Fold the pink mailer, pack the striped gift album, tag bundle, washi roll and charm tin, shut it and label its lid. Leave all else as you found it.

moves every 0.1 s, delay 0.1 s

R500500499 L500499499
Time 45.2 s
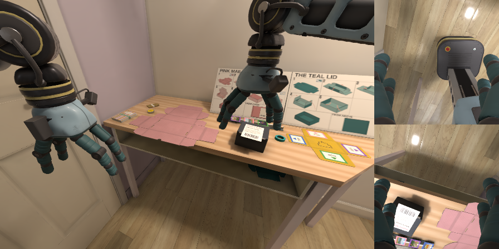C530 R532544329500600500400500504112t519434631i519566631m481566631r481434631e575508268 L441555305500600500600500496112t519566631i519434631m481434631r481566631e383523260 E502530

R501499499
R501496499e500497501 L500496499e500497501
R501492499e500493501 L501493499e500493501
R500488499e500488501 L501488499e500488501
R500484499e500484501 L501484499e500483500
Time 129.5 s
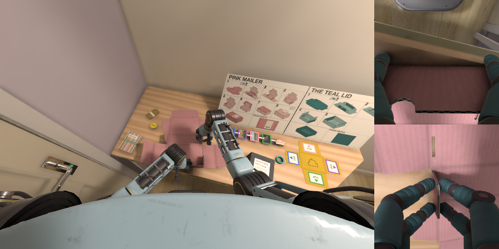C560 R516684334484599501401484502001t519492631i519509631m481509631r481491631e543617261 L482694295500600502400500501112t518567631i519434631m481433631r481567631e431621241 E500560

Rt500506497i500492496m500491496r500508496 Lt500499500
Rt500516490i500477486m500476485r500522486
Rt500525484i500465474m500465473r500534474
Rt500526483i500464472m500463471r500536472
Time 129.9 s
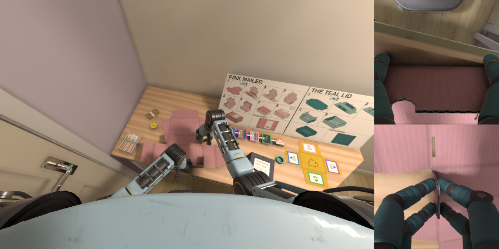C560 R516684333484599501401484502000t519494630i519507631m481507631r481494630e543617261 L483694295500600502400500501112t518566631i519434631m481433631r481567631e431621241 E500560

Rt500525484r500535473
Rt500524484 Lm500505503r500488505
hold
Lm500505502
R500499501
hold
Lt501500500r500487504
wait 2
Rt500493500i500498497 Li500502500
Rt500487499i500507499 Lr500487504
hold
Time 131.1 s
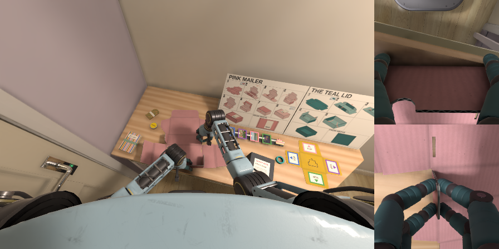C560 R516684333484599501401484502000t519493630i519507630m481506630r481494630e543617261 L482694295500600502400500501112t519566631i519434631m481433631r481567631e431621240 E500560

Rt500485500i500506499 Lt499500499m500506502
Rt500493502i500509501 Lr500486503
Rt500498502i500506501
Li500501501r500486504
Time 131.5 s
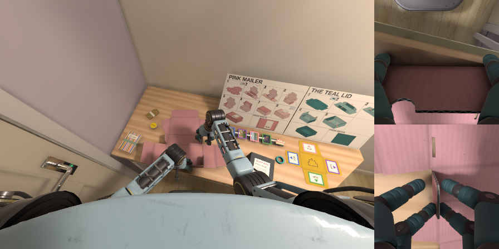C560 R516684333484599501401484502021t519477630i519514629m481506631r481494630e543617261 L482694295500600502400500501112t519565631i519434631m481433631r481567631e431621241 E500560

Lt500501500
hold
Lm500507503r500486505
hold
Lr500485505
hold
Lt500500501r500485506
R500499501
R499496497
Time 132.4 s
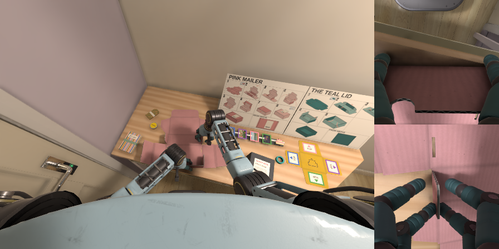C560 R516684333484599500401484502023t519479631i519518630m481506631r481494630e543617261 L482694295501600502400501501112t518567631i519434631m481433631r481567631e431621241 E500560

R499492492 L499510500496500501500m500507503
R499489483 L499510500495500500500
R499487474 Lt501499500m500508503
R499489466501500500500 L499510500495500500500r500484504
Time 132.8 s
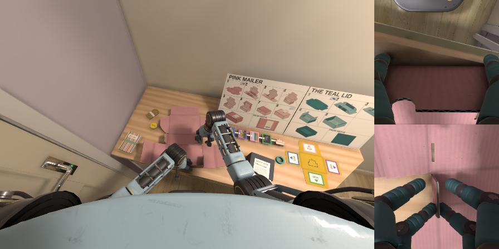C560 R515681330484599501401484502023t519479631i519518630m481506631r481494630e543618258 L483694295500600501400500501112t518567631i519434631m481433631r481567631e432621241 E500560

R499493460501500500500 L499510500495500500500i500501500m500508503
R499501456502500500500 L499510500494500500500
R499508456e503504455
R499516459501499500500
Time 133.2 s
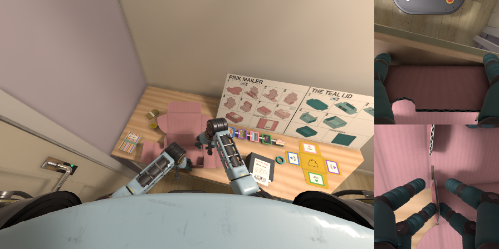C560 R515680319485599504401485502023t519479631i519518630m481506631r481494630e545620246 L483694295501600498400501502112t519566631i519435631m481433631r481567631e432621241 E500560

R499521464501499500500 L499510500t499500499
R499519473 Li500499499
hold
Lt500501500i500498500m500509504
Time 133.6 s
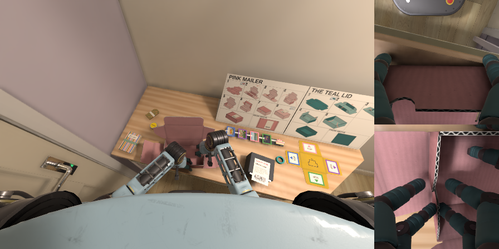C560 R515684311485598508401485500023t519479631i519518630m481507631r481494630e546620235 L483693295501600498400501502112t518565631i519435631m481433631r481567631e432621242 E500560

Li500498500
Lt500501500r500483506
hold
Rt500508500i500493501 Lm500509503
Rt500516498i500490499 Lr500483505
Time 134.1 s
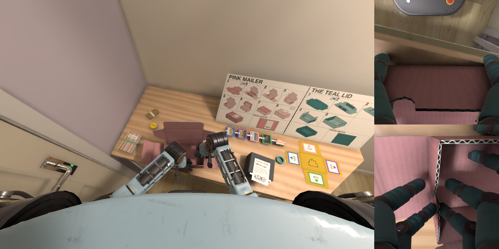C560 R515685310485598508401485500023t519479631i519518630m481507631r481494630e547620233 L483693295501600498400501502112t518566631i519433631m481434631r481567631e432621242 E500560

Rt500516498i500490498 Lm500509503
Ri500489497
hold
Rt500506499i500489497 Lr500482505
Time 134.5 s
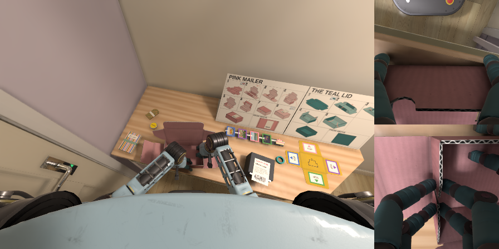C560 R515685310485598508401485500000t519493630i519510630m481507631r481494630e547620233 L483693295500600498400500502112t518566631i519433631m481433631r481567631e432621242 E500560

Rt500508498i500488496
Lm500510503
Li500501500
Rt500504497i500490495
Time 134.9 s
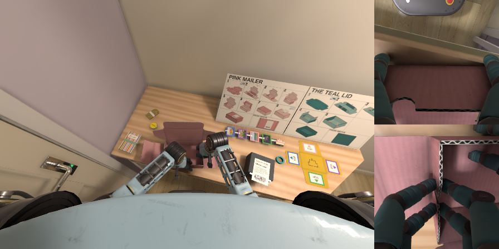C560 R515685310485598508401485500000t519494631i519509631m481507631r481494630e547620233 L483693295500600498400500502112t518566631i519433631m481433631r481566631e432621242 E500560

Rt500505495i500487493
Rt500507493i500485493
Rt500509492i500485492
Rt500512493
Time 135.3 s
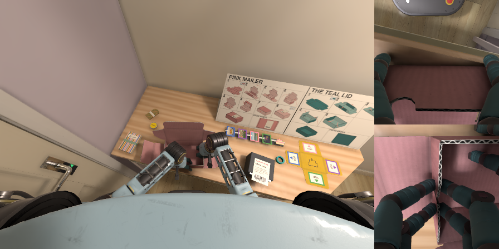C560 R515685310485598508401485500000t519493629i519507630m481507631r481494630e547620233 L482693295500600498400500502112t518566631i519435631m481433631r481566631e432621242 E500560

Ri500486492 Li500499499
L499509500t500494500i500505499m500512501r500484502
L500502500498500500500t500487501i500512500m500515501r500485501
L501493500500500500500t500488500i500512500r500486501
L502478499501500500500t500489500i500512500m500517502r500490502
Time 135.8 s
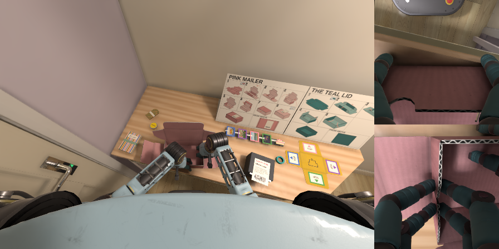C560 R515685310485598508401484500000t519493628i519507629m481507631r481494630e547620233 L482694295500600498400500502104t518560631i519440631m481434629r481566630e432621242 E500560

L502462498502500500500t500490500i500511500m500517502r500498502
L502445496t500489500i500511500m500514501
L498435495t500489500i500511500m500512500r500504500
L489433502500500499500t500501499i500500499m500502500r500497500
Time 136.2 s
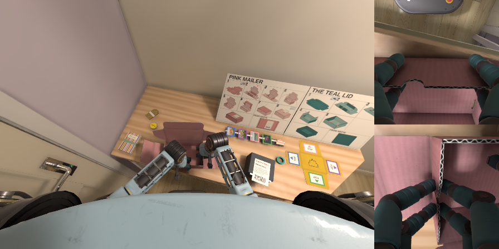C560 R515684309485598508401484500000t519493628i519507629m481507631r481494630e547620232 L483684294500600500400500502076t518546632i519454631m481451631r481561631e430621239 E500560

L476438510500500498500t500490499i500518498m500519499r500475502
L462449519500500497500t500497500i500504500m500505500r500496500e481497505
L450461523500500497500t500496500m500504500r500491499e476496505
L439478521i500496500r500494498e470495501
